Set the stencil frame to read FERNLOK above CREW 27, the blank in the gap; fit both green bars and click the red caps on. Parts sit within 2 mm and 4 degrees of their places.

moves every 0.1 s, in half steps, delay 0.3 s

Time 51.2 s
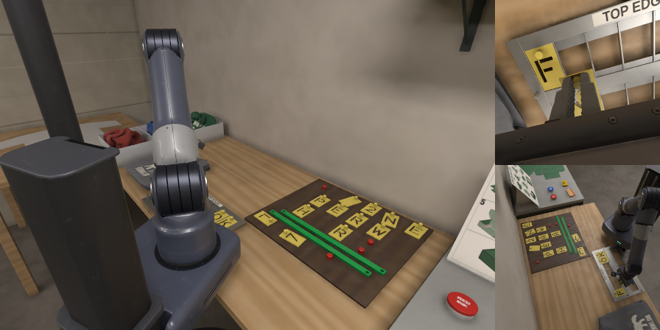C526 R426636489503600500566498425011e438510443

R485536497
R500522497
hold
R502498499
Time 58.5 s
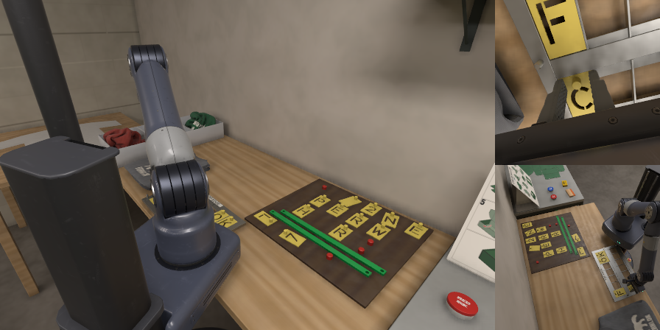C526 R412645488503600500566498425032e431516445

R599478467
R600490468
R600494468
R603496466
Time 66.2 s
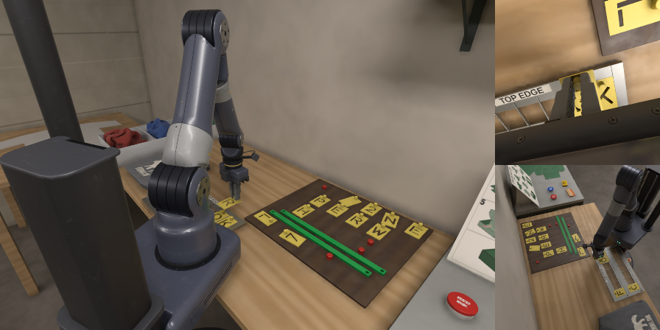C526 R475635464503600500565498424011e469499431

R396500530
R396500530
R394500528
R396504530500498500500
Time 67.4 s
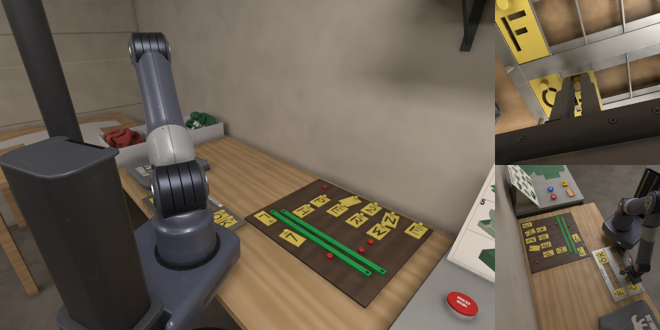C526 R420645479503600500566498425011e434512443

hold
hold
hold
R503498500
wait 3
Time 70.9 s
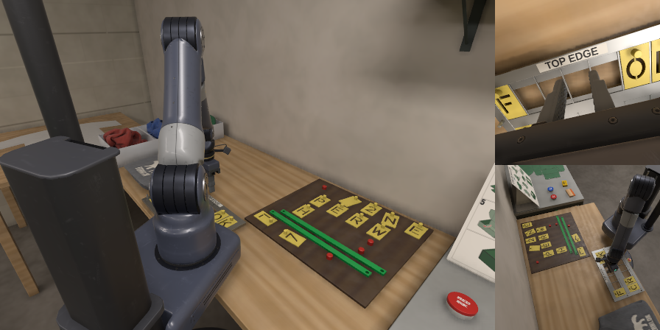C526 R464635476502600500565498424032e461503437

R608500491
R608498491
R609498492
R607500493
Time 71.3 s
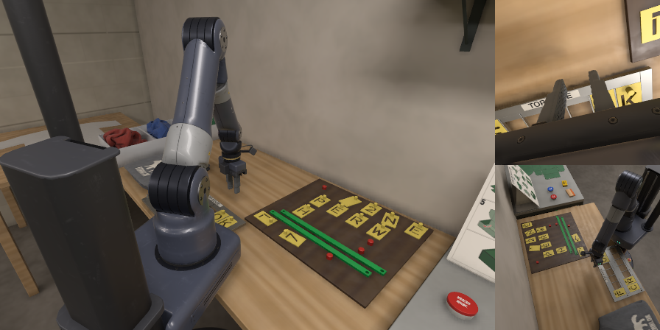C526 R490635475502600500565498424032e474503435

R606500492500500500500
R606500492
R606500492
R608500491
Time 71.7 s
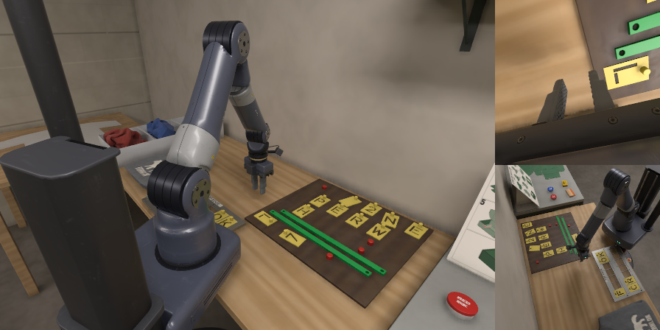C526 R511635473502600500565498424032e488506434

R608498491
R606498492
R606500492
R605500490
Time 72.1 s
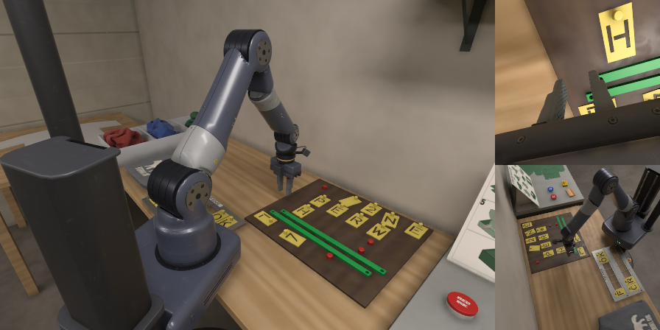C526 R538635472502600500565498424032e500511432

R605500490
R605504490
R605508490
R599518492
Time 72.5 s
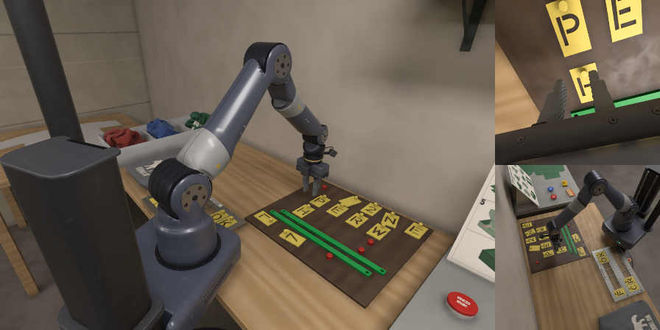C526 R559635470502600500565498424032e512519430

R589528493
R559536494
R523534497
R504520499
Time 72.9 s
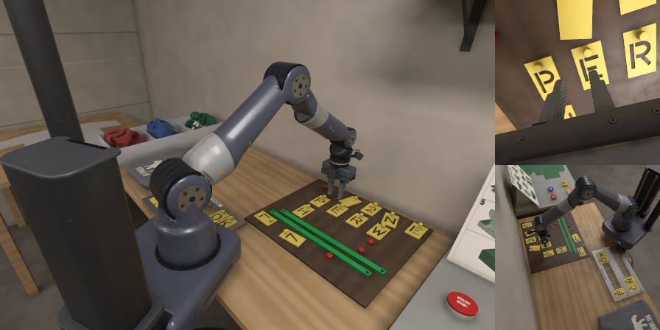C526 R581639469502600500565498424032e524532429

hold
hold
hold
hold
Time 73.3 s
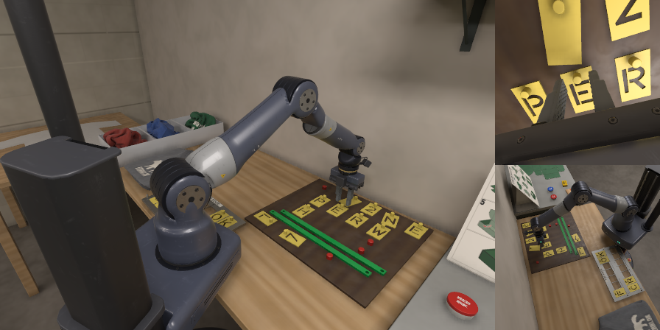C526 R585644468502600500565498424032e527537430

hold
R496498498
hold
R497498500
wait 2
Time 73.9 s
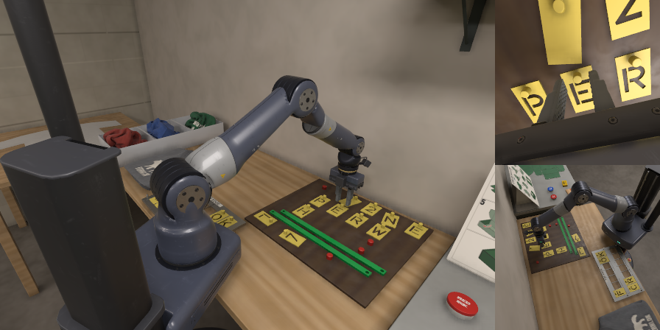C526 R584644468503600500565498424032e526537430

R499506498
R499514498
R499518498
R499516498
R499508498
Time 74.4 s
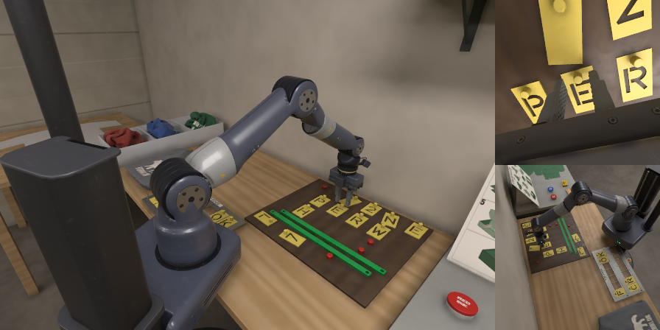C526 R584646469503600500565498424032e527538430

hold
R500498500500500500475
hold
hold
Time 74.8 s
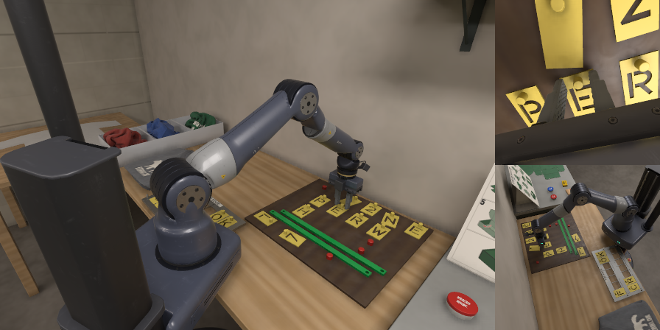C526 R584648469503600500565498424032e527539430

hold
hold
hold
R499496498
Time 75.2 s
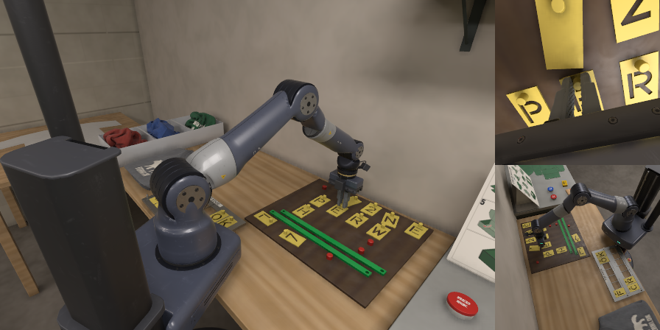C526 R584648469502600499565498424011e527539431

R499480498
R493460498
R466448499
R435446498
R413458500
R400474500
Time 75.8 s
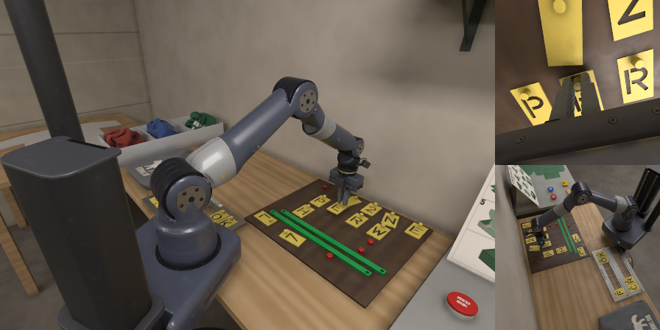C526 R583643469502600500565498424011e524533430

R395488500
R395494500
R395498500
R395498500
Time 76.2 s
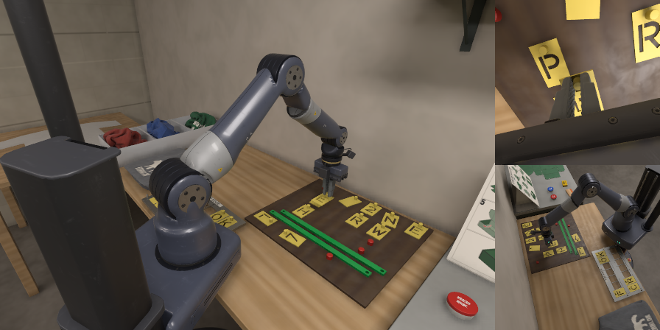C526 R563635469503600500565498424011e512519429

R395498500
R396498501
R395498500
R395498500
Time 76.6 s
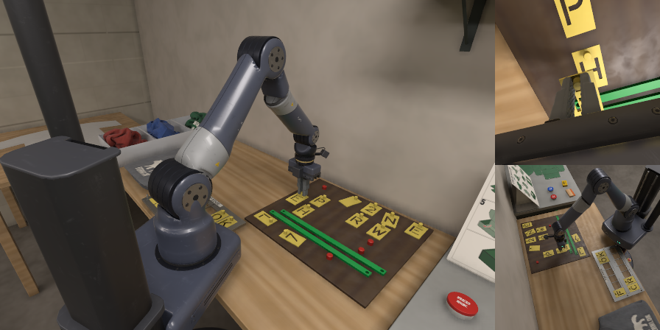C526 R540635469503600500565498424011e501511430

R398498500
R398498500
R398498500
R398500500
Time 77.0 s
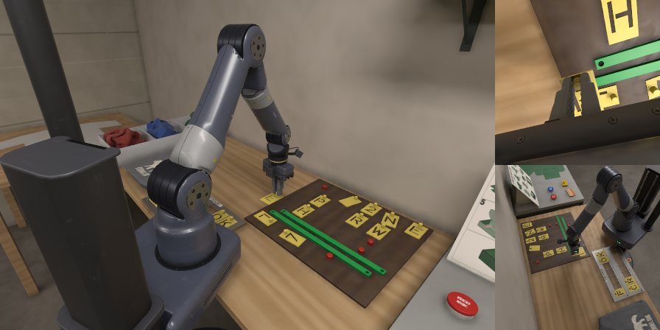C526 R517635469503600500565498424011e489505431

R398500500
R396498501
R396498501
R395500500
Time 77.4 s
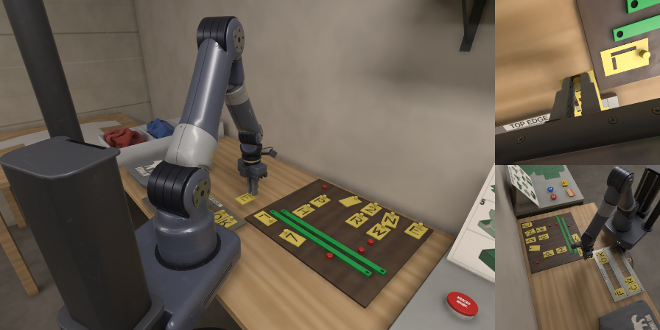C526 R494635469503600499565498424011e477502433

R395500500
R396498501
R398500500500500500500
R396502501
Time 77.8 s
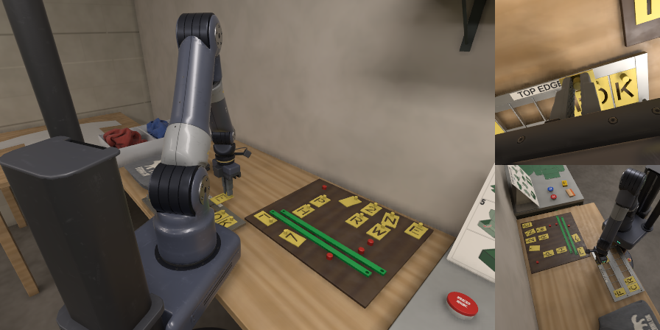C526 R471635469503600500565498424011e463501434

R396506501
R400512500
R407524503
R422538501
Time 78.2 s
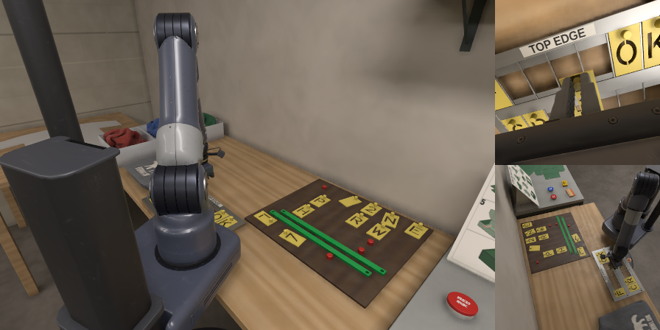C526 R447636469504600500565497424011e450501434

R452542500
R484538500
R500522500
hold
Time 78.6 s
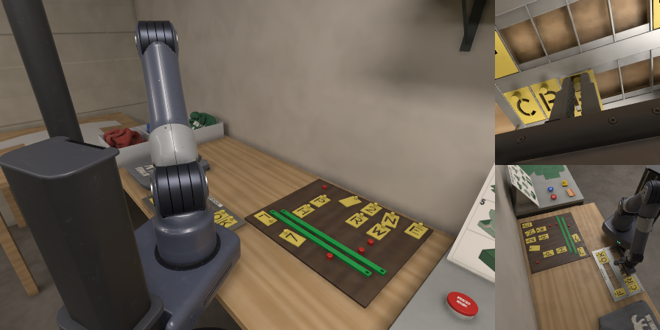C526 R429642469503600499565497424011e438507439

hold
hold
hold
R504500499
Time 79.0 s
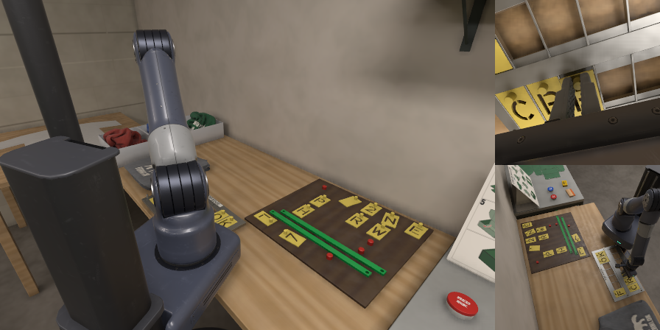C526 R428646469503600499565498424011e437509441

hold
hold
R502498499
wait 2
R500504500503502510500
R500508500504502517500
R504506499
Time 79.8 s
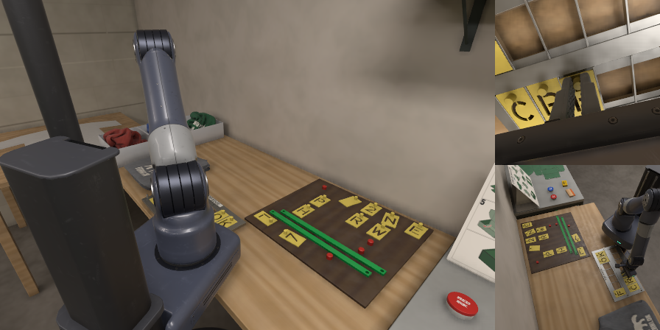C526 R428646469503600499565498424011e438509441

R507502497
R505502496498500491500
R503504498497500484500
R503502498498500488500
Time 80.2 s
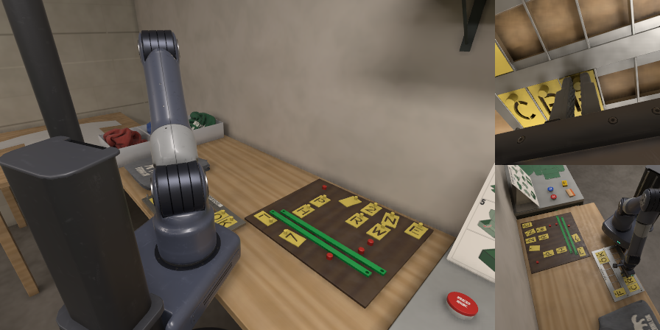C526 R428648470495600501564504423011e440510443

R503500498
hold
hold
R503500498499500498515
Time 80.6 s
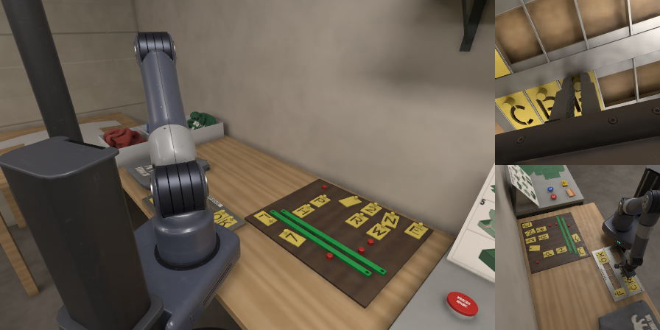C526 R428648470502600500564499423011e437510443

hold
hold
hold
R500488500500500500506
R502468499
